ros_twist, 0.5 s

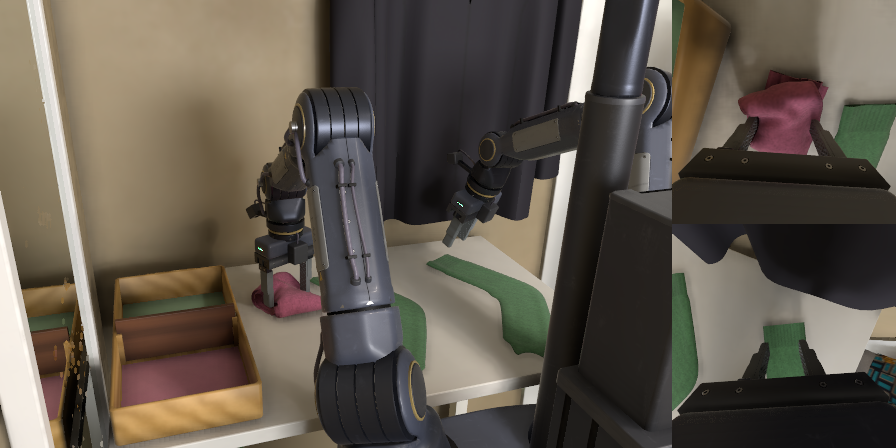R 551 -172 71, 34 18 -92, 46 -89 0, 42. L 504 204 21, -1 0 -100, 42 -91 0, 76. Base. Camera -502 424 580, 88 -28 -38, -30 -95 1

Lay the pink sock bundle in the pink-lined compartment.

right_twist: {linear: {x: 0.000, y: 0.001, z: -0.001}, angular: {x: 0.00, y: 0.00, z: 0.00}}
right_gripper: {position: 0.042}
left_twist: {linear: {x: 0.001, y: 0.001, z: -0.006}, angular: {x: -0.01, y: 0.00, z: 0.00}}
left_gripper: {position: 0.056}
cmd_vel: {linear: {x: 0.000, y: 0.000}, angular: {z: 0.000}}
